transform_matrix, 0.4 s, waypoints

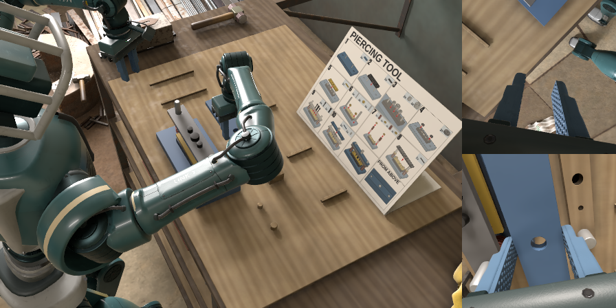R 503 -110 161, 0 0 -100, 96 -28 0, 50. L 396 181 237, 2 -7 -100, -97 -24 0, 31. Base. Camera -82 -723 1065, 44 48 -76, 73 -68 -1
right matrix: 0.280 0.960 0.000 0.503 0.960 -0.280 -0.004 -0.110 -0.004 0.001 -1.000 0.161; gripper: 0.050
left matrix: 0.244 -0.970 0.019 0.396 -0.967 -0.245 -0.065 0.181 0.068 -0.002 -0.998 0.237; gripper: 0.031
base: 0.000 0.000 0.000

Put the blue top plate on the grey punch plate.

right matrix: 0.276 0.961 -0.001 0.447 0.961 -0.276 0.000 -0.043 0.000 -0.001 -1.000 0.192; gripper: 0.040
left matrix: 0.245 -0.969 0.000 0.392 -0.969 -0.245 -0.002 0.201 0.002 0.001 -1.000 0.230
